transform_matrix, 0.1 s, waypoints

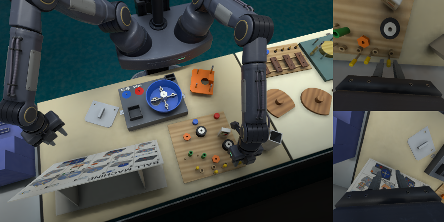R 455 -502 183, 0 0 -100, -49 87 0, 41. L 703 135 61, 24 0 -97, 1 100 0, 26. Base. Camera 781 -185 913, -40 11 -91, 27 96 0
right matrix: -0.872 -0.489 -0.001 0.455 -0.489 0.872 0.003 -0.502 -0.001 0.003 -1.000 0.183; gripper: 0.041
left matrix: -0.971 0.009 0.239 0.703 0.009 1.000 -0.003 0.135 -0.240 0.000 -0.971 0.061; gripper: 0.026
base: 0.000 0.000 0.000

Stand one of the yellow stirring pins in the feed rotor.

right matrix: -0.872 -0.489 -0.001 0.455 -0.489 0.872 0.003 -0.501 -0.001 0.003 -1.000 0.183
left matrix: -0.971 0.012 0.239 0.703 0.011 1.000 -0.005 0.135 -0.239 -0.002 -0.971 0.062; gripper: 0.000
base: 0.000 0.001 0.000
